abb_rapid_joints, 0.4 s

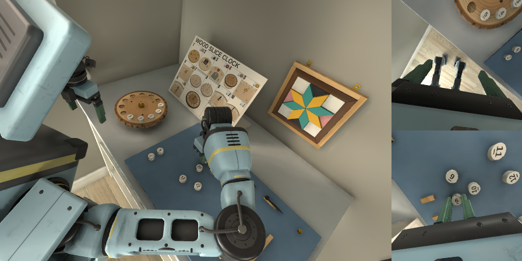R joints 141 73 -96 107 -84 95 -25, 489 -417 30, 0 0 -100, -85 52 1, 23. L joints 148 10 -76 107 -66 100 -78, 370 -17 161, 0 0 -100, 0 -100 0, 110. Torso joints 226. Base. Camera 62 -487 624, 66 20 -73, 41 -91 12
T_ROB_R: MoveAbsJ [141.1,73.2,-96.3,106.7,-84.1,95.1,-25.0], vmax, fine, tool0;
T_ROB_R: g_MoveTo 22.6;
T_ROB_L: MoveAbsJ [147.6,10.1,-75.5,107.4,-65.6,100.3,-77.9], vmax, fine, tool0;
T_ROB_L: g_MoveTo 110.0;
Set_torso [225.6];
Set_base [0.0,0.0,0.0];

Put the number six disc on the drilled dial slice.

T_ROB_R: MoveAbsJ [142.7,72.6,-94.7,106.1,-82.7,98.0,-25.2], vmax, fine, tool0;
T_ROB_R: g_MoveTo 0.5;
Set_base [-0.1,-0.1,0.0];
